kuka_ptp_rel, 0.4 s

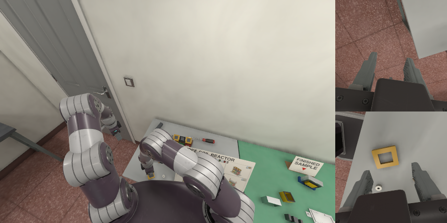R joints -58 49 31 84 -2 16 -51, 269 142 73, 1 -1 -100, 93 36 0, 72. L joints 27 27 27 90 0 36 -74, 423 379 236, 0 0 -100, -73 -68 0, 50. Torso joints 827. Base. Camera 22 9 905, 70 4 -71, 6 -100 0

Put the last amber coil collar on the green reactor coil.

R: PTP_REL {A1 -1.23, A2 0.05, A3 0.47, A4 0.19, A5 0.11, A6 -0.90, A7 0.53}
